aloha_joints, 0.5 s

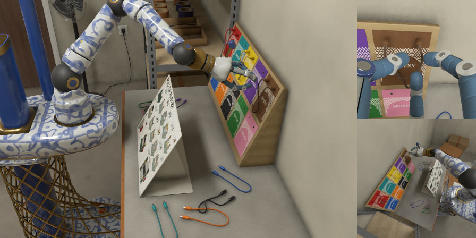R joints -32 43 -70 104 127 43 11, 712 -164 361, 92 -11 -38, -26 -90 -36, 23, tips 0 -19 147, 17 9 146, -17 10 147. Torso joints 585. Base. Camera 334 -1228 963, 10 81 -57, 99 -12 -1
[-0.553, 0.747, -1.223, 1.822, 2.212, 0.745, 0.192, 0.16, 0.000, -0.019, 0.147, 0.017, 0.009, 0.146, -0.017, 0.010, 0.147, 0.585, 0.000, 0.000, 0.000]

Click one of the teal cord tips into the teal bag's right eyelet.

[-0.556, 0.738, -1.225, 1.826, 2.196, 0.744, 0.196, 0.16, 0.000, -0.019, 0.147, 0.018, 0.010, 0.147, -0.017, 0.010, 0.147, 0.585, 0.000, 0.000, 0.000]
